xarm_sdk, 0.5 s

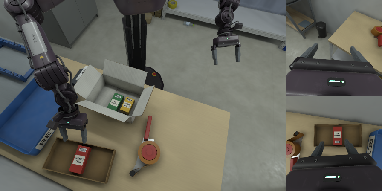R 656 -426 194, 49 -19 -85, -36 -93 0, 69. L 464 356 230, 82 -8 -57, -9 -100 1, 110. Base. Camera 868 -198 834, -46 13 -88, 26 97 1
right.set_servo_cartesian([656.1, -426.1, 193.6, -179.8, -31.8, -21.2])
right.set_gripper_position(537)
left.set_servo_cartesian([464.3, 355.7, 230.1, 179.5, -55.1, -4.9])
left.set_gripper_position(850)
base.move(0.0, 0.0, 0.0)

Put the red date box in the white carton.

right.set_servo_cartesian([673.0, -448.3, 184.6, -180.2, -32.2, -26.0])
left.set_servo_cartesian([463.8, 355.9, 230.1, 179.4, -55.1, -4.9])
